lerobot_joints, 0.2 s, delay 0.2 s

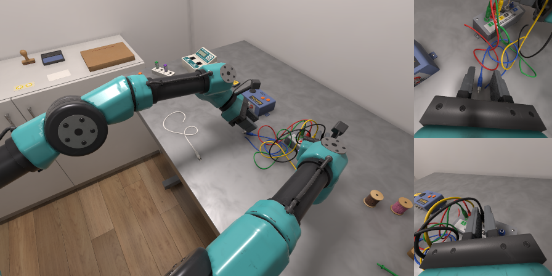R joints -4 77 25 70 15 85, 1013 -93 87, 91 39 -16, 40 -92 3, 10. L joints -5 74 26 24 52 115, 935 102 55, 45 -62 -64, -81 -59 0, 32. Camera 466 -251 567, 44 55 -72, 78 -63 0
{"right_j1.pos": -4.0, "right_j2.pos": 77.1, "right_j3.pos": 24.7, "right_j4.pos": 69.9, "right_j5.pos": 15.0, "right_j6.pos": 85.4, "right_grip.pos": 10, "left_j1.pos": -4.8, "left_j2.pos": 73.8, "left_j3.pos": 26.4, "left_j4.pos": 24.0, "left_j5.pos": 51.9, "left_j6.pos": 115.5, "left_grip.pos": 34}

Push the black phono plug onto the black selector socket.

{"right_j1.pos": -4.1, "right_j2.pos": 77.1, "right_j3.pos": 24.6, "right_j4.pos": 70.6, "right_j5.pos": 14.4, "right_j6.pos": 86.8, "right_grip.pos": 0, "left_j1.pos": -4.8, "left_j2.pos": 73.8, "left_j3.pos": 26.4, "left_j4.pos": 24.0, "left_j5.pos": 51.9, "left_j6.pos": 115.5, "left_grip.pos": 34}
